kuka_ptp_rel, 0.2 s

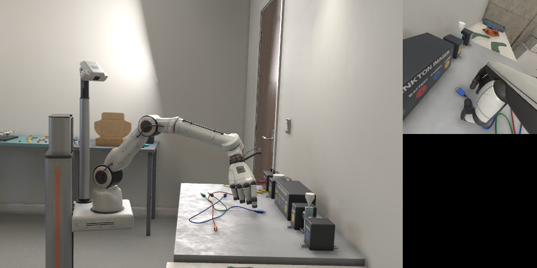R joints 34 35 69 -53 64 72, 654 -503 26, 26 -4 -97, -21 -98 -2, 19, tips 24 38 155, 24 95 157, 9 62 105, -14 57 94, -31 55 84. Torso joints 299. Base. Camera 14 -2087 507, 24 96 -11, 97 -24 3

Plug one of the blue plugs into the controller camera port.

PTP_REL {A1 -0.01, A2 -0.10, A3 0.26, A4 -0.05, A5 -0.35, A6 1.03}
GRIP(16.5)
SET_thumb({thumb_x -0.5, thumb_y 1.3, thumb_z 0.0})
SET_index({index_x -0.4, index_y -1.6, index_z -0.4})
